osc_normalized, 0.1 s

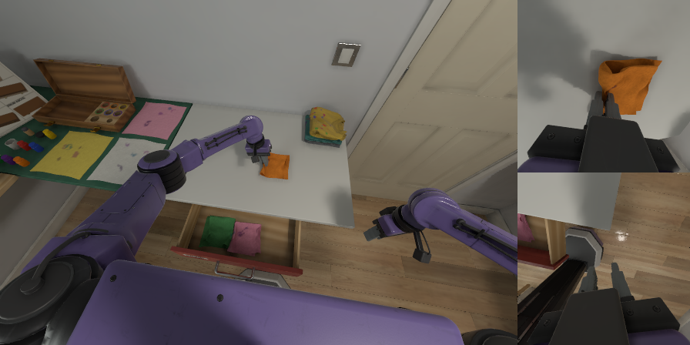R 332 -323 907, -4 13 -99, 33 -93 -14, 28. L 612 60 831, -1 -26 -97, -7 -96 26, 9. Base. Head 9 57. Camera 119 10 1519, 53 8 -84, 15 -99 0

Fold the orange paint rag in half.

[0.000, 0.000, 0.000, 0.000, 0.000, 0.000, 0.39, -0.012, -0.019, 0.088, 0.000, 0.000, 0.000, 0.91, 0.000, 0.000, 0.000, 0.000, 0.000]
